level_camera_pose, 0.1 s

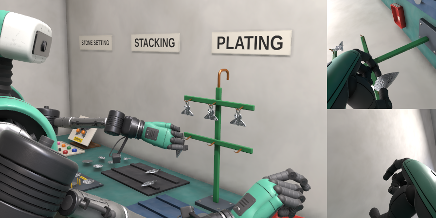R 248 292 669, 93 30 23, 30 -95 5, 39, tips 15 9 115, 15 84 116, 7 43 74, -10 41 66, -21 39 59. L 57 315 1186, 72 33 61, -65 0 76, 14, tips 17 -27 107, 18 -66 108, 6 -45 65, -10 -42 58, -22 -41 52. Base. Camera 497, 0 17 99, 100 0 0
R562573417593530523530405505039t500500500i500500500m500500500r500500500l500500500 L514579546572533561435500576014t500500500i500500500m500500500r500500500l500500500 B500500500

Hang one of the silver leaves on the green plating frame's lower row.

Rt500501500r500500499 L516580547573531562435500576000t500497498i501505498
